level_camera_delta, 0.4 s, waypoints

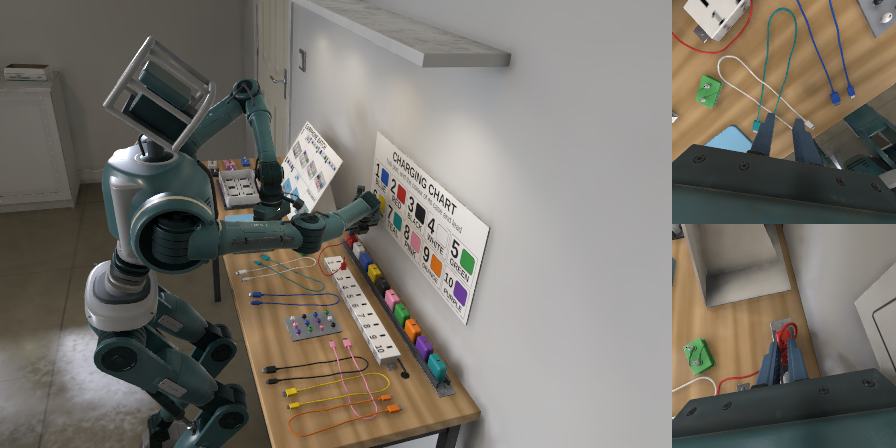R 111 834 1457, -12 79 60, 95 -9 31, 11. L -133 786 1294, 5 100 -3, -57 0 -82, 26. Base. Camera 910, 3 49 87, 100 -6 0

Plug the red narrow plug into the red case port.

R500513499498500500489 L501500500500500500500 B500500500
